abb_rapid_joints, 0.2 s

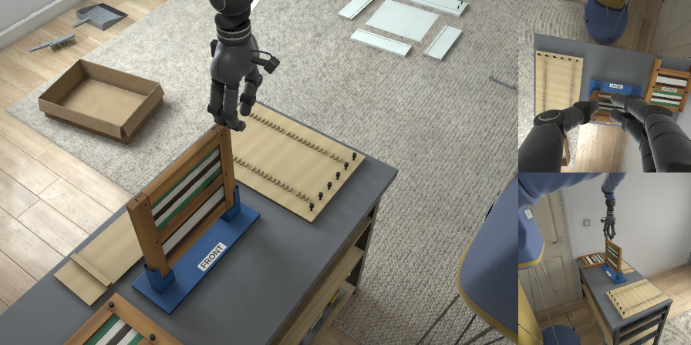R joints 109 11 -109 106 -68 15 83, 661 127 456, -2 3 -100, -20 98 3, 18, tips 0 -21 176, 15 19 178, -15 19 178. Torso joints 920. Base. Camera 90 654 1189, 45 -46 -76, -73 -68 -2
MoveAbsJ [108.5,11.2,-108.8,105.9,-68.3,14.6,82.8], vmax, fine, tool0;
g_MoveTo 17.7;
Set_thumb [0.0,-20.9,176.4];
Set_index [15.2,19.3,178.2];
Set_middle [-15.2,19.3,178.1];
Set_torso [919.8];
Set_base [0.0,0.0,0.0];

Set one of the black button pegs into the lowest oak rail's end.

MoveAbsJ [108.4,8.3,-108.7,103.5,-68.9,15.3,83.3], vmax, fine, tool0;
g_MoveTo 18.1;
Set_thumb [0.0,-21.2,176.5];
Set_index [15.2,19.1,178.3];
Set_middle [-15.2,19.7,178.7];
Set_base [6.3,26.2,-4.3];
